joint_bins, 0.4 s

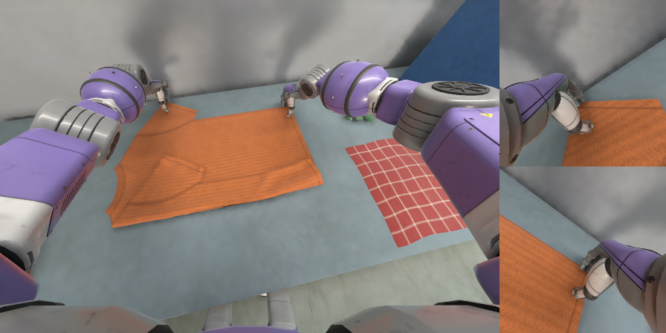R joints 94 26 -96 55 64 -35 33, 676 -154 821, 0 0 -100, 98 20 0, 42, tips 15 19 124, 21 76 126, 4 75 125, -12 76 122. L joints 82 22 -34 24 37 -43 6, 703 353 822, 0 0 -100, -98 -20 0, 42, tips 15 -19 124, 21 -75 125, 4 -75 125, -12 -75 122. Torso joints 456. Base. Head 0 62. Camera 139 0 1323, 47 0 -88, 0 -100 0

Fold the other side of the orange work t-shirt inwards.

126 127 128 125 128 130 126 112 128 128 128 128 128 128 128 128 128 128 128 128 130 125 129 119 130 133 123 112 128 128 128 128 128 128 128 128 128 128 128 128 128 128 128 128 128 128
